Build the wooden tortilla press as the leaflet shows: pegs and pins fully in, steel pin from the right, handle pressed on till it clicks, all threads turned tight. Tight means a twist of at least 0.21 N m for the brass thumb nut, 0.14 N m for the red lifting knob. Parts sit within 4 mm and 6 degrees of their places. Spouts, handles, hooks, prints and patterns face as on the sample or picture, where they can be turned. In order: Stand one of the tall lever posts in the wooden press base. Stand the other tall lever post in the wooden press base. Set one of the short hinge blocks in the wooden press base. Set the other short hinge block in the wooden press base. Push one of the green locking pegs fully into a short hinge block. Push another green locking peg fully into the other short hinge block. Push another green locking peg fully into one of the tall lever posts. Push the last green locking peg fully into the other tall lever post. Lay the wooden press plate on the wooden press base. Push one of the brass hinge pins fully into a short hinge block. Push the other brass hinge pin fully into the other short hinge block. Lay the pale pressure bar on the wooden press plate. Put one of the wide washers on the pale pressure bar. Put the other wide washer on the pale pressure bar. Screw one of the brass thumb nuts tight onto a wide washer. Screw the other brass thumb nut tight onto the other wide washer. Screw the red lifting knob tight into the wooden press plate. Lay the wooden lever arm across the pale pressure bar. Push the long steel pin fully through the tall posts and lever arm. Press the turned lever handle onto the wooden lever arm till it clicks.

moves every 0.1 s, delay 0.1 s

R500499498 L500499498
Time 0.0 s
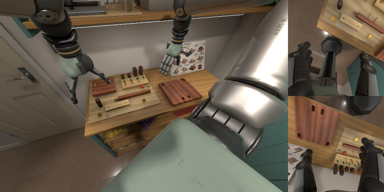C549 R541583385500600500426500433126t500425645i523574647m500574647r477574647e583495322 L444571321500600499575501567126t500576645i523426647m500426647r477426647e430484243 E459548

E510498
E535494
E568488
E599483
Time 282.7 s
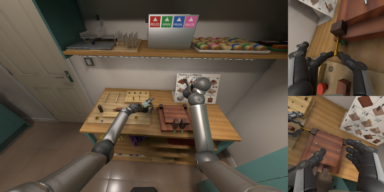C542 R572615380502583556591475534053t500464645i523535647m500535647r477535646e570626281 L518666401566552554511564424009t500513644i523422645m500487646r477422645e452620287 E500541

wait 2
L503499498
L505499498500501500500
L507498498
L508498498
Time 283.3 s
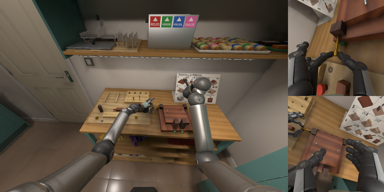C542 R572615380502583556591475534053t500464645i523535647m500535647r477535646e570626281 L518666401566552554511564424009t500513644i523422645m500487646r477422645e453620287 E500541

L509498498
L509498498
L509499498
L509499498
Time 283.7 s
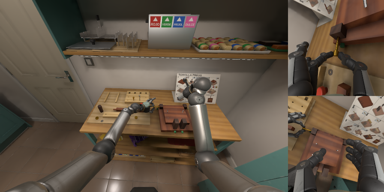C542 R572615380502583556591475534053t500464645i523535647m500535647r477535646e570626281 L521666401566553554511564424009t500513644i523422645m500487646r477422645e454619288 E500541

L509498498
L509498497t500476488m500541472
L509498497
L509498497
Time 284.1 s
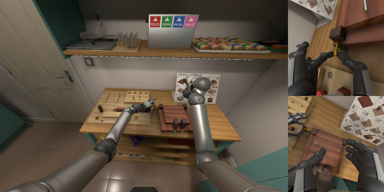C542 R572615380502583556591475534053t500464645i523535647m500535647r477535646e570626281 L523666401566553554511564424009t500513644i523422645m500487646r477422645e455619288 E500541

L510498498501501500500
L510499497
L509499497
L509498497500501499500
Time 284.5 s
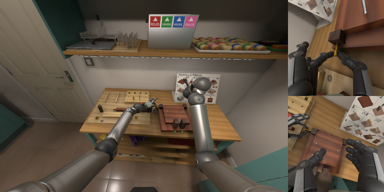C542 R572615380502583556591475534053t500464645i523535647m500535647r477535646e570626281 L526666401566552554510565425009t500513644i523422645m500487646r477422645e456618288 E500541

L509498497
L509498497
L508498497
L507498497
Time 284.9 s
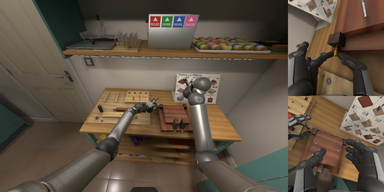C542 R572615380502583556591475534053t500464645i523535647m500535647r477535646e570626281 L528666401566552554510565424009t500513644i523422645m500487646r477422645e458617289 E500541

hold
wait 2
L500498498500500500500
hold
hold
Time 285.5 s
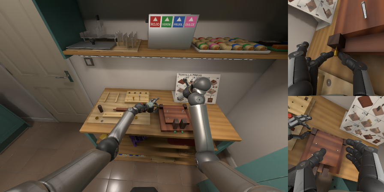C542 R572615380502583556591475534053t500464645i523535647m500535647r477535646e570626281 L528666401566552554510565424009t500513644i523422645m500487646r477422645e458617289 E500541

hold
L499498498
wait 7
Lt500480490m500534479
L501498498t500492497m500514494
L502498497t500501500m500500501
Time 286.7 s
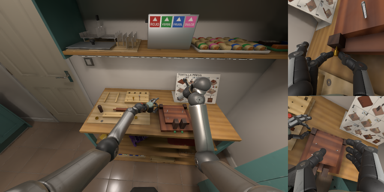C542 R572615380502583556591475534053t500464645i523535647m500535647r477535646e570626281 L528666401566552554510565424009t500514644i523422645m500487646r477422645e457617289 E500541

Lm500499500
Lt500501500
L502499498t500501500m500500499
Lt500504500i500498499m500499499r500498499
Lt500505500m500498499
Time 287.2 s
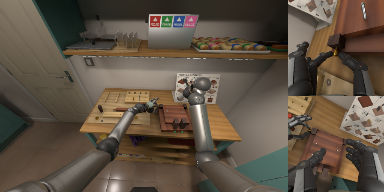C542 R572615380502583556591475534053t500464645i523535647m500535647r477535646e570626281 L529666401566552554510565424013t500515644i523422645m500484646r477422645e458617289 E500541

Lt500506500
Lt500506501m500499500
Lt500506501
L500500498t500506502
Lt500506502
L499501498t500506502
Lt500507503
L496502498
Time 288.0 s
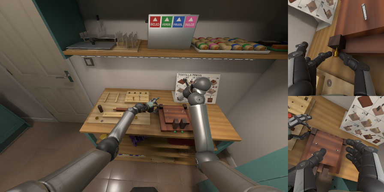C542 R572615380502583556591475534053t500464645i523535647m500535647r477535646e570626281 L529665401566552554510565425018t500517643i523421645m500482646r477421644e458617289 E500541

L493502498
L488502498
L485500499t500502501i500494497r500495498
L486495502t500498500i500487493r500487493
